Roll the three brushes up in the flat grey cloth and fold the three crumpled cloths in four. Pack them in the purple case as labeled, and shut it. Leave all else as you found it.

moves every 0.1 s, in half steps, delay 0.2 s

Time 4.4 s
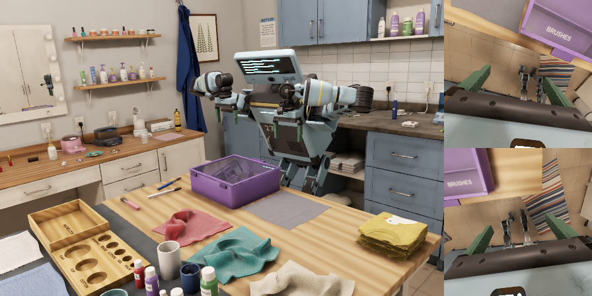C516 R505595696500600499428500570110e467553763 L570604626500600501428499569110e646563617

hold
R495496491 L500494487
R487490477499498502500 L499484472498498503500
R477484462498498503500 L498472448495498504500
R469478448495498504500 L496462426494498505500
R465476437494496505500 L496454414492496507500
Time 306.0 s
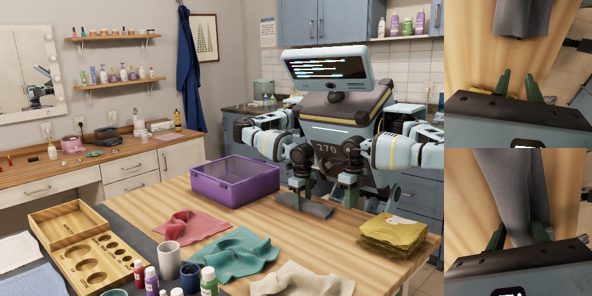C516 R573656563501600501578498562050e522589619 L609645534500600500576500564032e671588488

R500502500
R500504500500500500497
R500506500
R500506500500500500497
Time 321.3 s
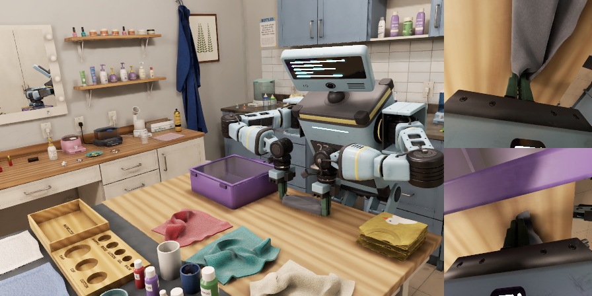C516 R557655586500600500578500562003e509588645 L590657544500600500578500562004e646596492

R500484500496500505500 L498484499496500505500
R500480500494500508500e501478498 L500480500494500508500
R498480499493500509500 L500480500493500509500
R501480498490500513500 L500480500490500513500
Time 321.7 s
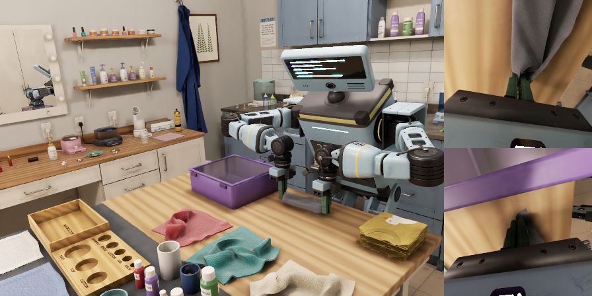C516 R557653585497600498578504563003e509587645 L590654544497600498578504562004e647595492

R501480498489500514500 L499480502489500514500
R500478500488500516500 L499478502488500516500e502484497
R500478500487500517500 L500478500488500516500e500482500
R500478500485500516500 L500478500488500516500e501486498
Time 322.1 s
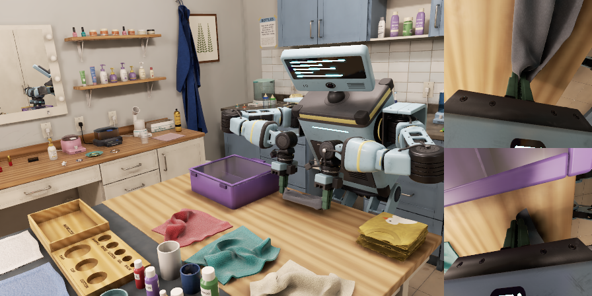C516 R557648585488599490577516562003e509582645 L589650544488599490577516562004e647592491

R500480500486500515500 L500480500488500516500e496486502
R500484500490500513500 L500484500489500514500e497490500
R500488500493500509500 L500488500493500509500e496496502
R500494500
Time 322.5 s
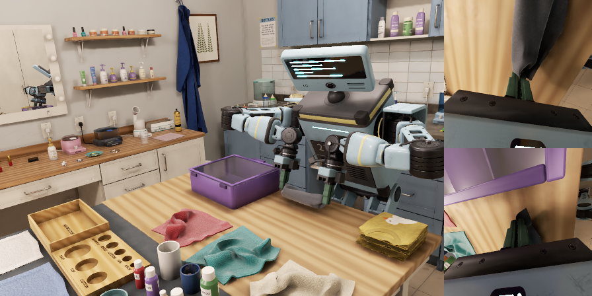C516 R557644585475595480574532559003e510578643 L589645544475595480574532559004e647589491

hold
hold
hold
R500500500 L500500500
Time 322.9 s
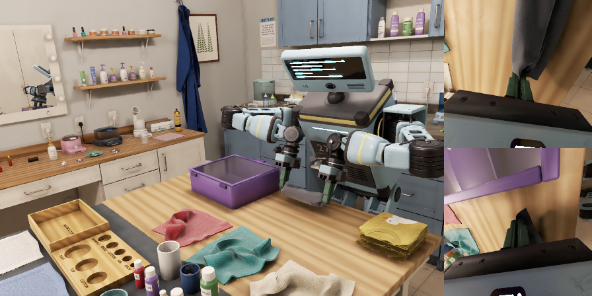C516 R557643585473594478573534559003e510578643 L589644544473594479573534559004e647589491

hold
L500498500499500502500
hold
L500500500
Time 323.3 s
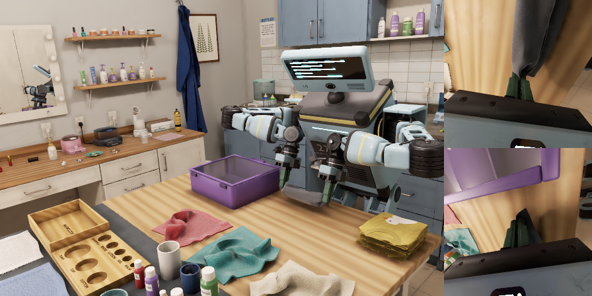C516 R557643585473594478573534559003e510578643 L589644544473594479573534559004e647588491

hold
R500500500499500502500
R500498500496500505500 L500500500498500503500
R498498499494500508500 L500500500492500507500
R498498499490500513500 L498500499490500510500
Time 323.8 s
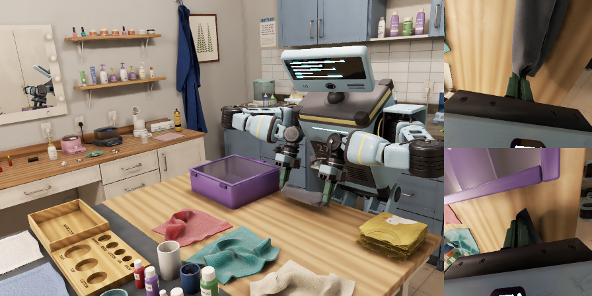C516 R557643585473594478573535559003e510578643 L589644544473594479573535559004e647588491

R497498500488500516500 L496498499493500509500
R498498499487500517500 L496498499496500505500
R497498498488500516500 L498500499
R498500499491500511500
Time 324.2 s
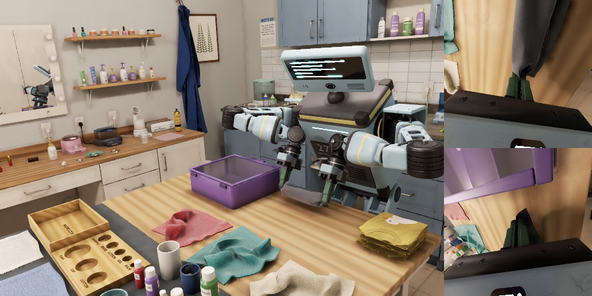C516 R556642585464589471569546556003e511577641 L589644544467591473571542556004e646589491

hold
hold
hold
hold
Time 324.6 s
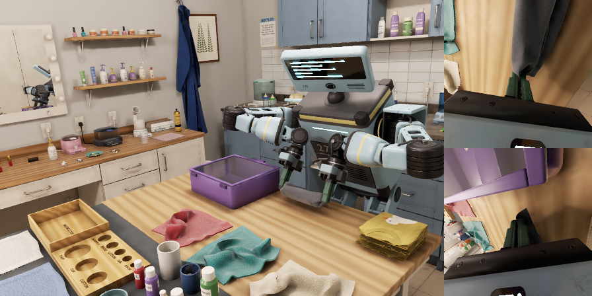C516 R556642585458584467566554553003e512578638 L589644544467591473571543556004e645589491

R492498491e499488504 L492498491498500503500
R485496483499500502500e499492504 L486496482496500505500
R482496478498500503500e500496503 L484496478496500505500
R483498479498500503500e498498503 L484496478496500505500
R483496479498500503500 L483494479496500505500
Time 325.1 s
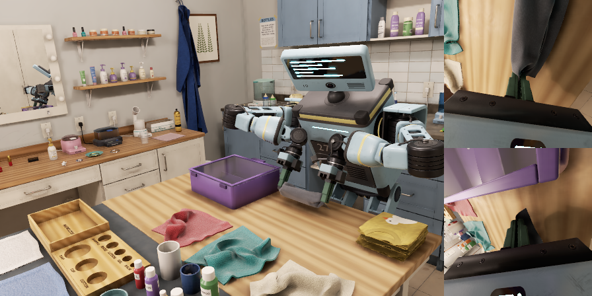C516 R554642583458584466565554553003e512577638 L587644541465589472570545556004e647589491

R483498479498500503500 L485496481498500503500
R483494479496500502500 L483492479496500505500
R485496481496500502500 L486494479496500505500
R490498487 L490498487
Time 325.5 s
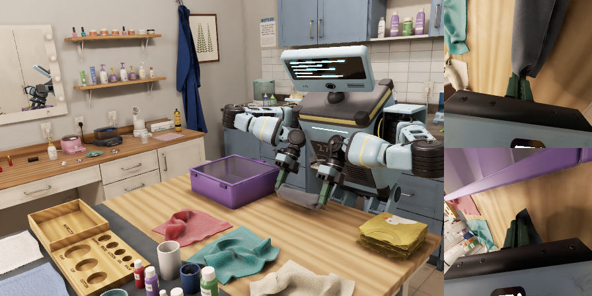C516 R551641579456583465564556552003e512576638 L584643537463588470569548554004e649588491

hold
L500500500
hold
hold
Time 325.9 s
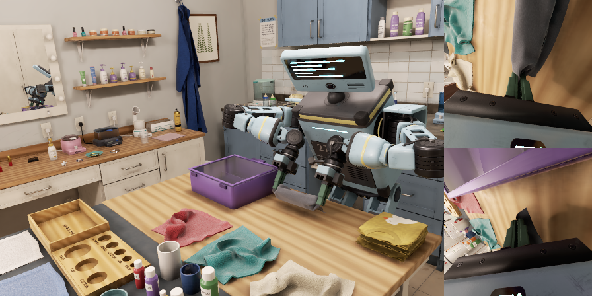C516 R549641576455582464564558551003e512576639 L582642534461587469568550554004e650588490

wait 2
R498500496499502502500 L496500495498500503500
R495498491496502505500 L492500491494500508500
R489498484494500508500 L489500484490498513500
R486498479493500509500 L487498480488498516500
R484500478491500511500 L486498479488500516500
